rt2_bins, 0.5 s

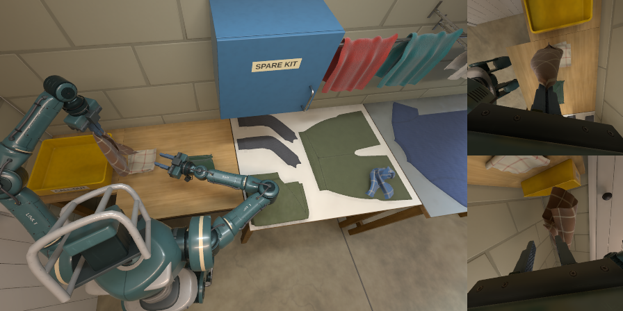R 430 -16 219, 41 91 -3, -91 41 -1, 39. L 455 155 423, -1 0 -100, 94 -35 -1, 2. Base. Camera -53 -295 1080, 48 -6 -87, -9 -100 2

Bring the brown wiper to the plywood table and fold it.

0 130 131 128 128 128 123 164 129 128 128 128 128 132 255 128 128 128
